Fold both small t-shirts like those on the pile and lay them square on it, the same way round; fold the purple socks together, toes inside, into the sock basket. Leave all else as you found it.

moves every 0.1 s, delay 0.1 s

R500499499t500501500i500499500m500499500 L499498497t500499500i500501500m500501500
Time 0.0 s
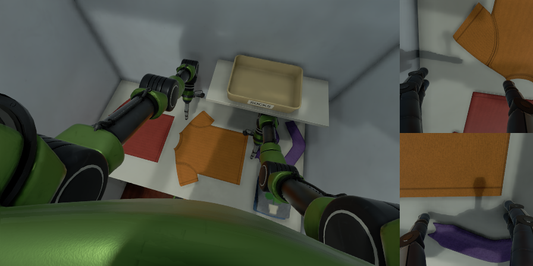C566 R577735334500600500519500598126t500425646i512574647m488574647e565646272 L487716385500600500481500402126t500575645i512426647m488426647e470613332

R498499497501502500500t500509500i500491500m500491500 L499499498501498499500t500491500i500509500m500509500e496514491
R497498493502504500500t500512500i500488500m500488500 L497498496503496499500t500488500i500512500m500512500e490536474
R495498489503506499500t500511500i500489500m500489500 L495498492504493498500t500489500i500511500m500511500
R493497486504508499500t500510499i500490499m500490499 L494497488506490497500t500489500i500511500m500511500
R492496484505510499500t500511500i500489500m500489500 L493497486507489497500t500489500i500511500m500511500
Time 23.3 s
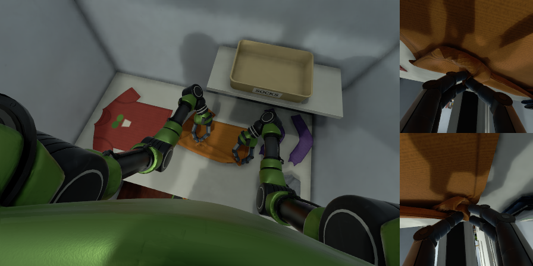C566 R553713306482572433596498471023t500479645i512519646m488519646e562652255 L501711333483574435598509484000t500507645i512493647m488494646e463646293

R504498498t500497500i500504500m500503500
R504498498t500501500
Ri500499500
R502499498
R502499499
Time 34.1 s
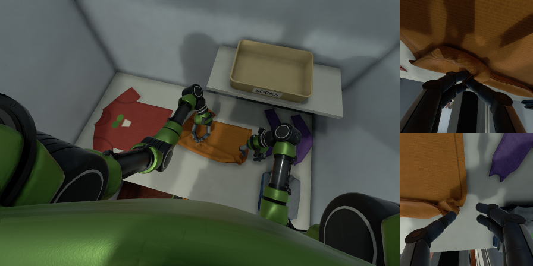C566 R561701308496599486596500474035t500474645i512525647m488525646e556653228 L501711333483575436598509485000t500506645i512493647m488494646e463646293

L499485496506498501500
L498482493507497500500
L497480490508497500500
L496479488508496501500
L496479484509496501500
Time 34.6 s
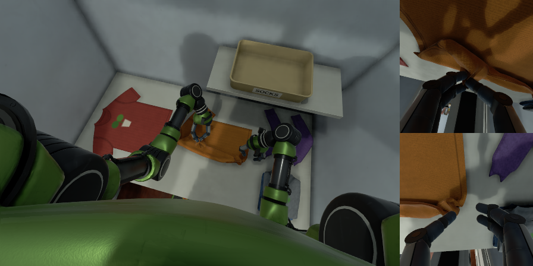C566 R561701308496599486596500474035t500474645i512525647m488525646e556653229 L500704331484581443599511489000t500506645i512493647m488494646e460649284

L495479480509495501500
L493480475510495500500
L492482472510495500500
L491485467511495500500
L490487464511495500500
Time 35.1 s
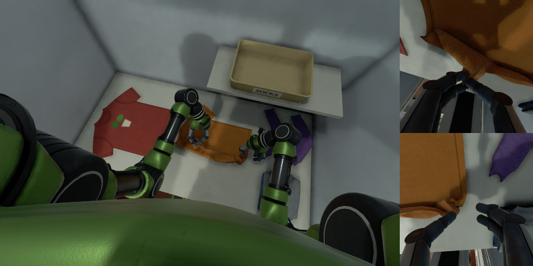C566 R561701308496599486596500474035t500474645i512525647m488525646e556653229 L498697322488588454599513498000t500506645i512493647m488494646e454653268

L489491461511494500500
L489495459511494500500
L488500458511494499500
L489504457512494499500
L489508458512494499500
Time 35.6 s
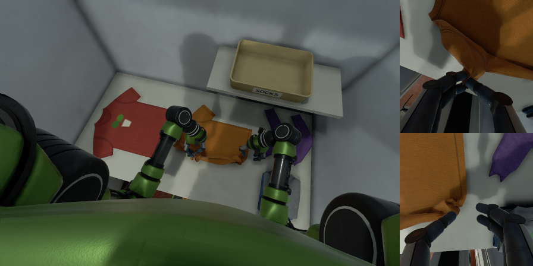C566 R561701308496599486596500474035t500474645i512525647m488525646e556653229 L494695306491594468599512508000t500506645i512493647m488494646e444653246

L489512460511494499500
L490517463511494499500
L490520466511494498500
L491523470511494498500
L492524474510494498500
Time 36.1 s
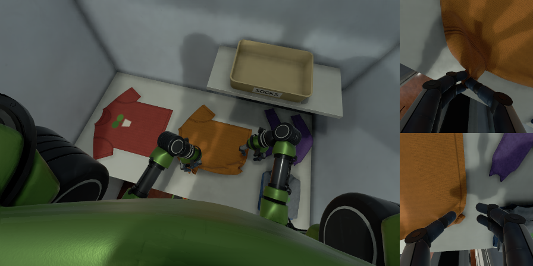C566 R561701309496599486596500474035t500474645i512525647m488525646e556653229 L490702292495598482598508518000t500506645i512493647m488494646e429646226

L494525479509495498500
L495525483509495498500
R500500500 L496524487509495498500
L497523490508496498500
L498521493507496498500
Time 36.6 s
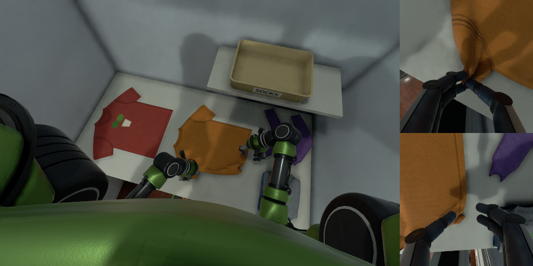C566 R561701309496599486596500474035t500474645i512525647m488525646e556653229 L488712286498600494597503526000t500506645i512493647m488494646e417639220

L499519495506497498500
L500513497
hold
L500502499
hold
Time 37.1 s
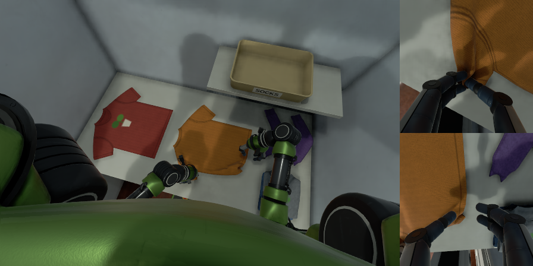C566 R561701309496599486596500474035t500474645i512525647m488525646e556653229 L488717285500600500596500529000t500506645i512493647m488494646e413638221

hold
L500502500
L500503500
L500503500
L500502499
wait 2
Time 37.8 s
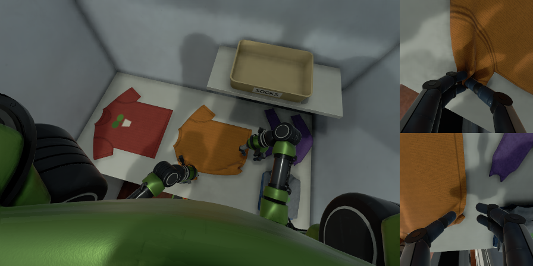C566 R561701309496599486596500474035t500474645i512525647m488525646e556653229 L488718285500600500596500529000t500506645i512493647m488494646e413638221

hold
L499502499t500473483i500522488m500520489
L498502499t500486491i500511493m500509494
L497502498t500506498i500493498m500492499
L496502498t500518501i500484500m500483501
L495501498t500520502i500482501m500481502
L495500498t500516502i500482502m500482502
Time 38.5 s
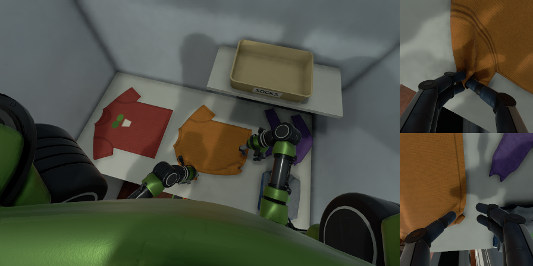C566 R561701309496599486596500474035t500474645i512525647m488525646e556653229 L487718285500600500596500529013t500516644i512486645m488486645e413637220

L495501498t500509501i500486501m500486501
L495501498t500505500i500490501m500489500
L495502498
Lt500497499i500501500m500501500
L497501498t500488497i500508499m500510499
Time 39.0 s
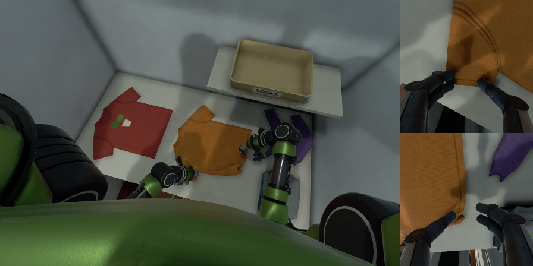C566 R561701309496599486596500474035t500474645i512525647m488525646e556653229 L486718284500600500596500529039t500528645i512472646m488471646e413637218

L497501499t500479493i500515496m500518496
L498500499t500477491i500518495m500520495
L499499500t500486495i500513497m500513497
Lt500498501i500504500m500504500
Lt500505504i500499502m500499502
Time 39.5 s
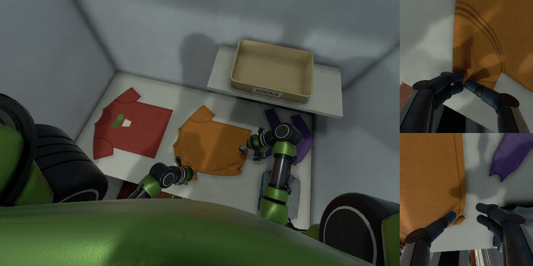C566 R561701309496599486596500474035t500474645i512525647m488525646e556653229 L485718284500600500596500529000t500504637i512490642m488491642e414636217

Lt500506505i500497503m500497503
Lt500506504i500497503m500497503
Li500497502m500497502
Lt500503502
hold
Lt500502501i500499501
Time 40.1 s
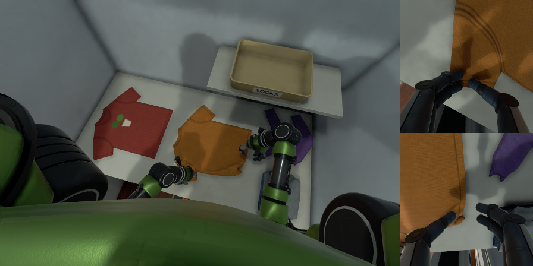C566 R561701309496599486596500474035t500474645i512525647m488525646e556653229 L485718284500600500596500529011t500514645i512486646m488486646e414636217

hold
Li500499501m500499501
L500500499
R500500499502498499500t500501500i500499500 L500498501502503501500t500502501m500498501
R500499497505493497500t500507498i500494499m500495499 L498494504505509503500t500504500i500497500m500497500
R500499496507489495500t500503500i500497500m500497500 L497490507508515506500t500507500i500494500m500494500
R500498495508487495500t500506499i500495499m500495499 L496487508509519507500t500507500i500494500m500494500
R501498495509486494500t500514496i500489497m500489497 L496486509510521508500
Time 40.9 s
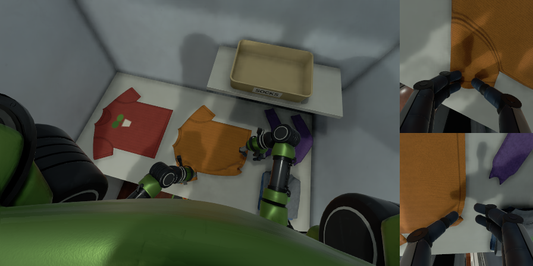C566 R561701308502600492598497483027t500478645i512521646m488522646e555653226 L484715286496600507599503516021t500520645i512481646m488481646e413636218

R501498494509485495500t500501500i500498500m500499500 L495486509510522508500
R501498494509484494500t500506498i500495499m500495499 L495486510510523509500
R500499494509483494500t500492503i500506502m500505502 L495487510510524509500
R500499495509483494500 L495487510510524509500
R500499495509483495500 L495488510509524510500
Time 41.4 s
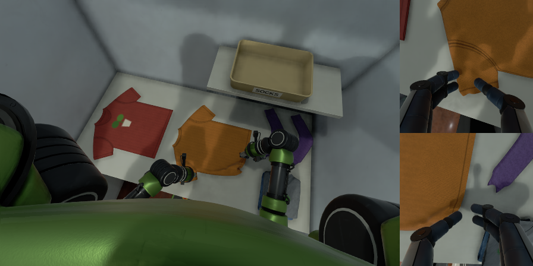C566 R562701306510599506599490504022t500480645i512519646m488519646e554652220 L482710290489597523598515485026t500522645i512479646m488479647e412636219

R500498495508483495500 L495489510509524510500
R500498495508483495500 L496490510508524510500
R500499494508482494500 L496491510508524510500
R501499495508482494500 L497492510507525510500
R501499494507482494500 L496493511507525510500
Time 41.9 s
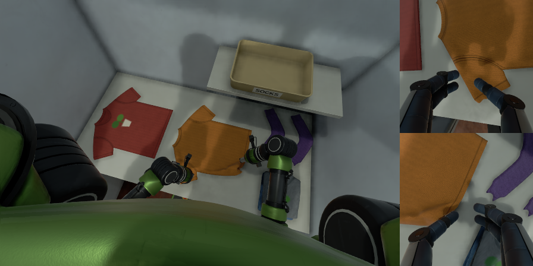C566 R562700305514597519595482524026t500478646i512521647m488521646e554651215 L480706294486592538586530459026t500522645i512479646m488479647e412637221

R500498495507482495500 L496494511507524510500
R500499495507481495500 L496494511506523511500
R500499495507481495500 L496494512506523511500
R500499495507481495500 L496494512505523510500
R500499495507481495500 L495494512505522510500
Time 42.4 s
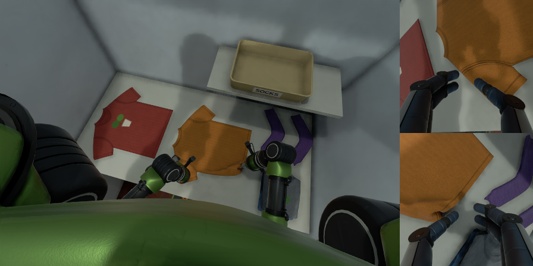C566 R562700303514593534583471548026t500478646i512521647m488521646e553649208 L478703300489585551560547435026t500522645i512479646m488479647e414638222

R500500495506481495500 L496494512504521509500
R500500495506481495500 L496495513504521509500
R500500496506481495500 L496495513503521509500
R500500496506480495500 L496495513503521509500
R500500497506480495500 L496495512503520508500
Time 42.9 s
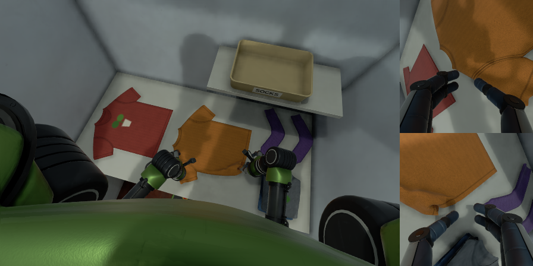C566 R562699302509589545565460565026t500478646i512521647m488521646e552647204 L477701305495581558532556424026t500522645i512479646m488479647e418640221

R500500496506480495500 L496496512503520508500
R499500497505480495500 L496496511502519508500
R499500497505480495500 L496496511502520507500
R499501497505480495500 L497496510501520507500
R499501497505480495500 L497497509501520507500
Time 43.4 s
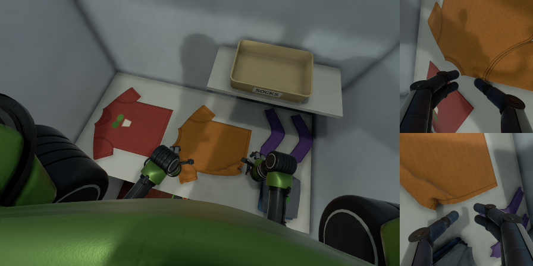C566 R561699301501585553542451577026t500478646i512521647m488521646e550646200 L475699310504579561504561421026t500522645i512479646m488479647e423641220

R498500497505479495500 L497497508501520507500
R498500498505479494500 L497498507501520506500
R498500498505478494500 L498498505501520506500
R498500498505478494500 L498499504501520506500
R499500498504482495500 L499499502500517505500
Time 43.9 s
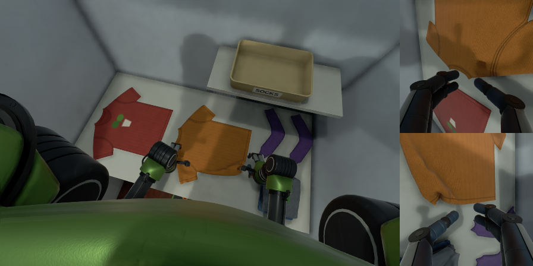C566 R561700300492581558517444581026t500478646i512521647m488521646e550645198 L475699312513579559479561423026t500522645i512479646m488479647e426642219

L499499501500511504500
R500500500501495499500
R500500500
hold
hold
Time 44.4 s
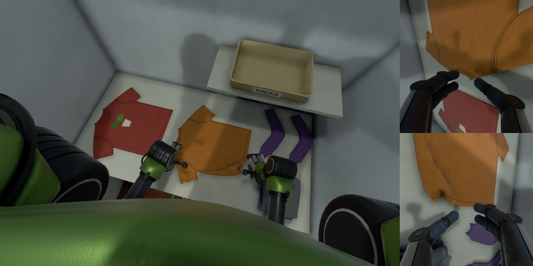C566 R560700300486580558504442581026t500478646i512521647m488521646e549644198 L474698313517580558467560427026t500522645i512479646m488479647e427642219

L500500500
hold
L500500501
R500500501
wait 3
R499500499502493498500 L500500500500507501500
R499500499503486496500 L500500499500514503500
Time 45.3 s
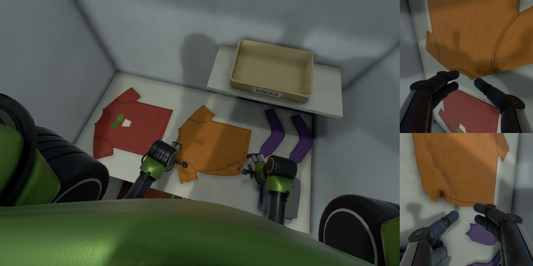C566 R560700300486580558504442581026t500478646i512521647m488521646e549644198 L474698313517580558467560427026t500522645i512479646m488479647e427642219

R498500498504479494500 L500501498500520504500
R497500499504477493500 L500501497500522505500
R497500499504476493500 L500501497500523506500
R497500499504476493500 L501501496500524506500
R497500499504476493500 L501501495500525506500
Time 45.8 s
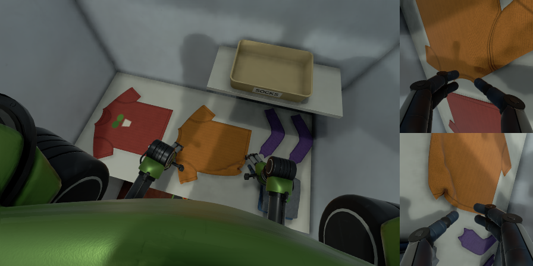C566 R559700300476578557477438575026t500478646i512521647m488521646e549644197 L475699312528581551445557439026t500522645i512479646m488479647e429642218

R497500498504475492500 L501502494500525506500
R496500498504474492500 L501502493501525506500
R496500498504474491500 L502502492501526506500
R496499499503474491500 L502503491501526506500
R496499499503474491500 L503503491501527506500
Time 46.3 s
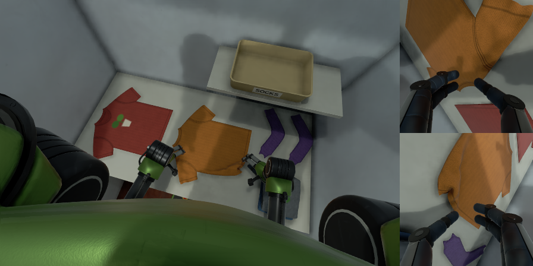C566 R557700299465579551446439558026t500478646i512521647m488521646e550644196 L475700309537584540423552464026t500522645i512479646m488479647e428641217

R496500499503473490500 L502503491501527506500
R495500499503472490500 L503503491501528506500
R495500498503472490500 L502503491502529507500
R494500499502471490500 L503503491502529507500
R494501499502471489500 L503503491503530508500
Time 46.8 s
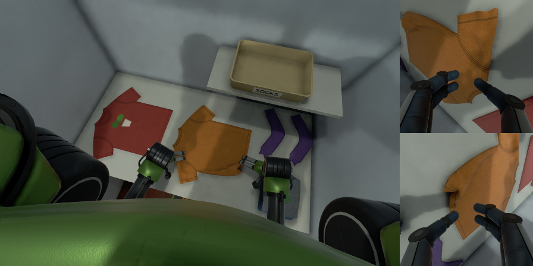C566 R555700298459582539421446529026t500478646i512521647m488521646e553644196 L477701305543587526411545498026t500522645i512479646m488479647e426640217

R493502499502470489500 L503503491503530508500
R492502499502470488500 L504503492503531508500
R491502499502469488500 L504503492503531508500
R491502499502469488500 L504504491503532509500
R491502499502469488500 L504504490504532509500
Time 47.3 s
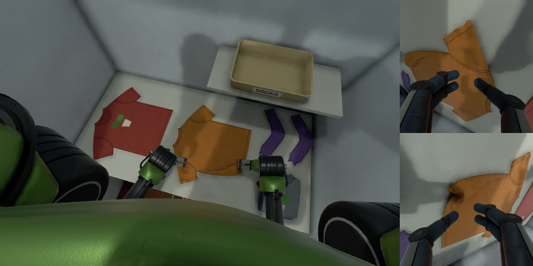C566 R552700297459588523409460491026t500478646i512521647m488521646e559644197 L478702302541591511414534538026t500522645i512479646m488479647e422640218

R490503499502469488500 L505505490504533509500
R490503499502469488500 L505505489504534509500
R490503499501468488500 L506506489504535510500
R490503499501469488500 L506506488505535510500
R489503499501469487500 L507506488505536510500
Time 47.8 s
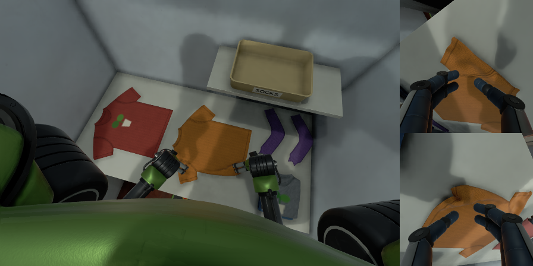C566 R548702297468594509416476451026t500478646i512521647m488521646e565645198 L480705297530595499438521575026t500522645i512479646m488479647e415639223

R489503498502469487500 L507506488505536510500
R489503498502470487500 L507506488505536510500
R489503498502470488500 L507506488506536510500
R490503498502471488500 L507506487506536510500
R490503498502471488500 L507506488506536510500
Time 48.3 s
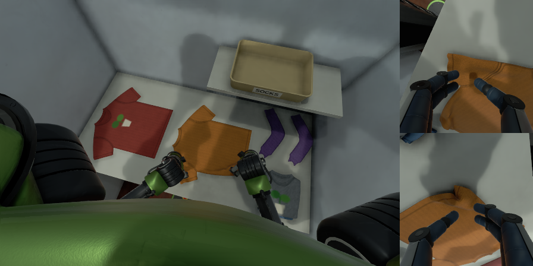C566 R544703296484599500442490419026t500478646i512521647m488521646e572645201 L482707292514599495480508598026t500522645i512479646m488479647e407639231

R490503498502472488500 L507506488506536509500
R490503498502474488500 L506506489506533508500
R493502499502481492500 L504504491505524506500
hold
hold
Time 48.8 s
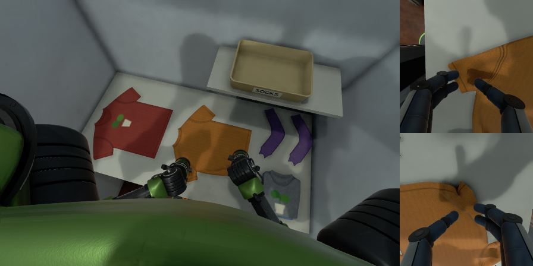C566 R541704295500600499472499404026t500478646i512521647m488521646e577645203 L484709288500600500524500597026t500522645i512479646m488479647e401638239

hold
R500500499
hold
R501500499501500500500 L500501500
R504500499504500499500 L501503499
R506501499507500498500 L501505499
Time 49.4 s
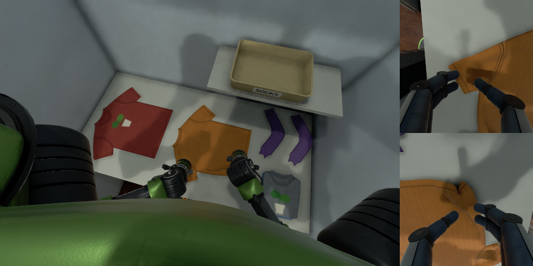C566 R541704295500600500474500403026t500478646i512521647m488521646e578645202 L484710288500600500526500597026t500522645i512479646m488479647e401638239

R508502498510500497500 L501507498
R509505498512500497500 L501509498
R509507497513500496500 L501510498
R508510498514500496500 L501510499
R507512498515500496500 L501510499
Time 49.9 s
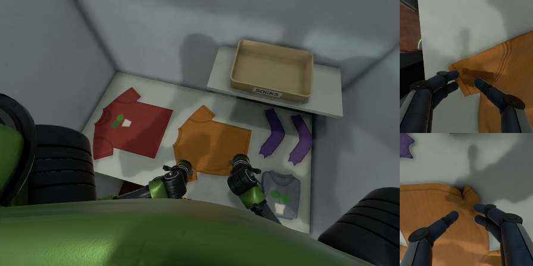C566 R544706295504599515474515405026t500478646i512521647m488521646e585641199 L484713287500600500526500597026t500522645i512479646m488479647e401638241

R506514498514500496500 L501510500
R503516498513500497500 L501511500
R502518499509500498500 L501509500
R501522499 L500508500
R500520500 L500506500
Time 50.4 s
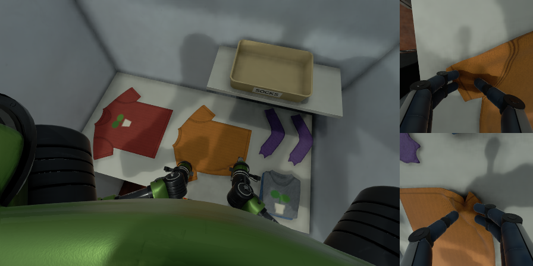C566 R546711294508595531475532409026t500478646i512521647m488521646e592639201 L485717287500600500526500597026t500522645i512479646m488479647e402639241

R499514500501500500500
R499507499
R499502497
R499500494
R499500492 Lt500500501
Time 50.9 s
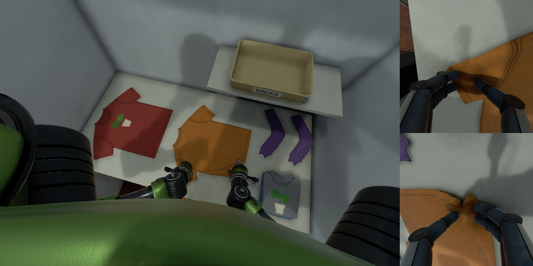C566 R546717294509594533475534409026t500478646i512521646m488521646e593640203 L485718287500600500526500597026t500522645i512479646m488479646e403639241

R499500490 L499501500i500499501
R498500489
R498500488
R498500488 L498502499
R498500487 L497502497
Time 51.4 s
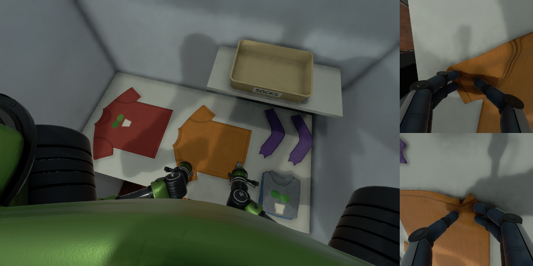C566 R545717290509594533475534409026t500478646i512521646m488521646e599638206 L485718287500600500526500597026t500522646i512479646m488479646e402639241

R497500487m500501501 L496502493
R497500486 L495502490i500499501
R497501487 L495502488m500499501
R498501487 L495502488
R498501487i500501501 L495502488i500497502
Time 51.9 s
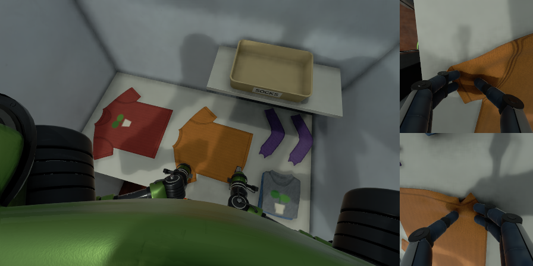C566 R544716285509594533475534409026t500478646i512521646m488520647e604637212 L484718285500600500526500597025t500522646i512481646m488479646e400638244

R499500487 L495502489t500500499i500496501
R500500489 L496502490
R500500491i500502500 L497502491i500495501
R501500500 L502500502i500495502
Rm500502500 Li500494502
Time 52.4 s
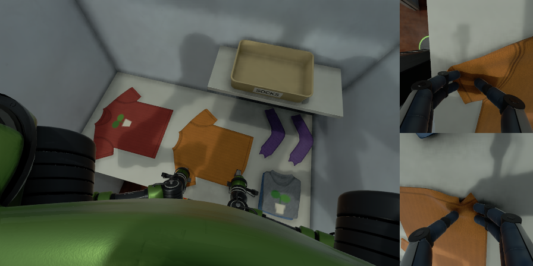C566 R544716282509594533475534409026t500478646i512521647m488521647e609637217 L483718280500600500526500597025t500522645i512481646m488480647e397637250

hold
Lm500499500
hold
R502500500t500496500i500506500m500506500 Li500499500
R502498501498500501500 Li500501500
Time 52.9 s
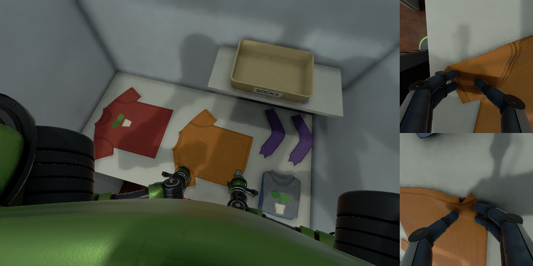C566 R544716282509594533475534409028t500477646i512522647m488522647e609637217 L483718282500600500526500597028t500522645i512476647m488478647e398637248

R503496502495500502500i500506500m500507500
R504494502493500502500
R501500498500500500500 L502499498i500502500m500501499
Li500503500
hold
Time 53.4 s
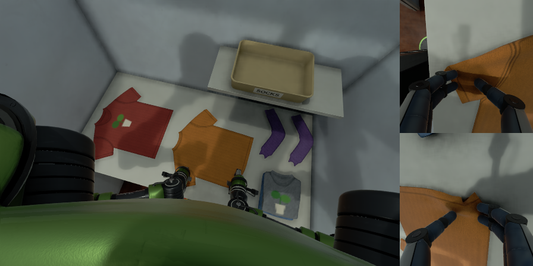C566 R544716281509595531475532409036t500474646i512527646m488527646e609637216 L483718281500600500526500597027t500522645i512477647m488479646e398637247

Ri500501501m500501501 L501500499
hold
Ri500500501m500500501 Li500501499
R501500499
R499499500
R496498500i500499500m500500501
R492497501m500499500
R487495502
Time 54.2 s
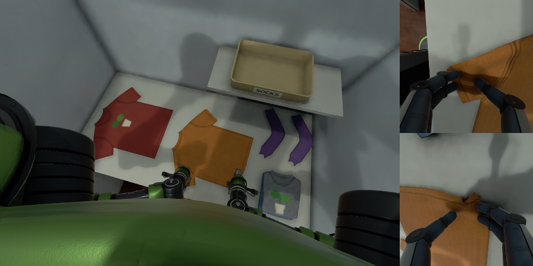C566 R543716282509595531475532409035t500474646i512526647m488526647e607638217 L483718282500600500526500597026t500522645i512480646m488479646e398637248

R483494504
R480493504
R479493504 Li500499500
R481494503
R484495503
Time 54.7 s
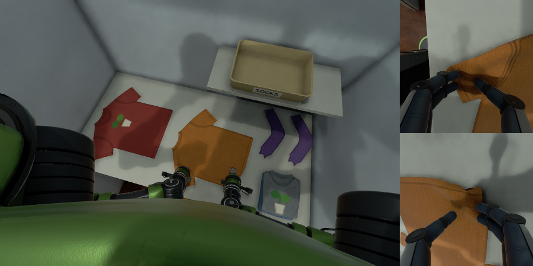C566 R536713283509595531475533409035t500474646i512526647m488525647e603641221 L483718282500600500526500597026t500522645i512480646m488479646e398637248

R489497502
R494498502498500501500 Lt500497500i500502500m500502500
R498498503496500501500 Lt500494498i500505499m500504499
R502498504493500502500
R505498504492500502500 Lt500496499m500503499
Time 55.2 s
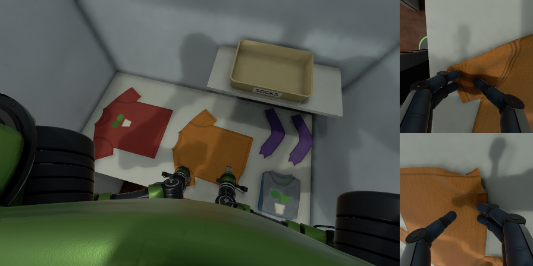C566 R532712284508595530475531408035t500474646i512526647m488525647e601642221 L483718282500600500526500597022t500520645i512481646m488480646e397637248

R509498503490500503500 Lt500500501i500501500m500501500
R511498503490500503500
R514499503489500503500 Lt500502501i500499501
R516499503489500504500 Lm500500501
R520501503489500504500
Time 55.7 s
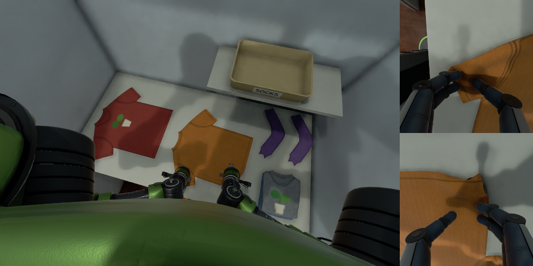C566 R536712286504599515474515405035t500474646i512526647m488525647e595641208 L483718282500600500526500597018t500518645i512483646m488483645e397637248

R523502502490500503500
R525504500491500503500
R524507498493500502500
R521510496 Lm500499500
R516511495
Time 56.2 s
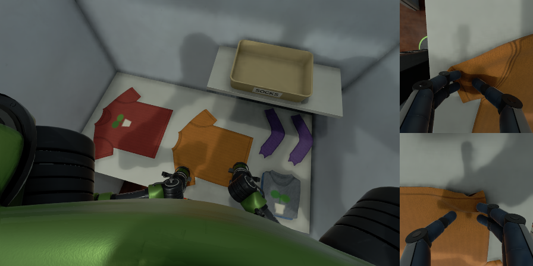C566 R545713285500600501473501404035t500474646i512526647m488525647e583640195 L483718282500600500526500597019t500518645i512483646m488483646e397637248

R510509496
R505505497
R502502499500500500500
hold
hold
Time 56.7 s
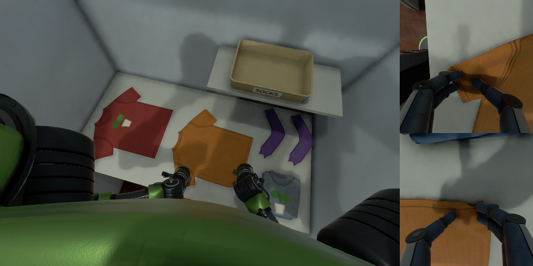C566 R548716284500600501473500404035t500474646i512526647m488525647e581639192 L483718282500600500526500597019t500518645i512483646m488482646e397637248

hold
R499501498
R499503496
R499506495
R499507496
hold
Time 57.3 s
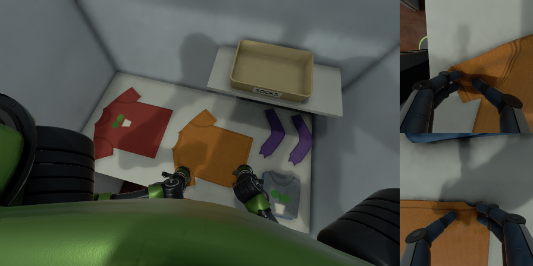C566 R548717283500600501473501404035t500474646i512526647m488525647e583639193 L483718282500600500526500597019t500518645i512483646m488482646e397637248

hold
R500502499
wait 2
R500501498t500496500i500504500m500504500
Rt500488500i500512500m500512500
R500501497t500487499i500514499m500514499
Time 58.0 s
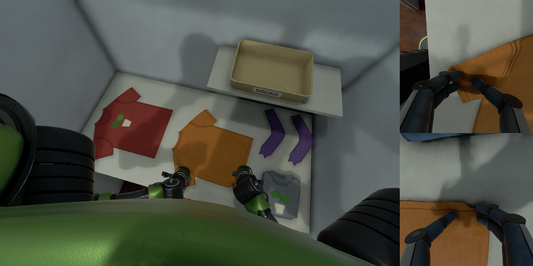C566 R548718283500600501473501404037t500472645i512526647m488526647e583639193 L483718282500600500526500597019t500518645i512483646m488482646e397637248

R501501497t500488499i500513499m500513499
R501501496i500509499m500510499
R501501495i500501500m500501500
R500500495t500498501i500496501m500497501
R501500496t500500501m500495501
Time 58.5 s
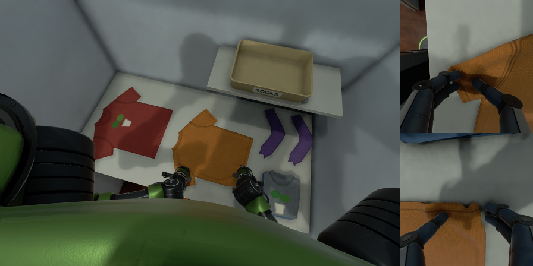C566 R548718281500600501473501404063t500458645i512539646m488539646e585638192 L483718282500600500526500597019t500518645i512483646m488482646e397637248

R501500497t500502501
Rt500504500
R500501498t500504500
Rt500504500
Rt500504500
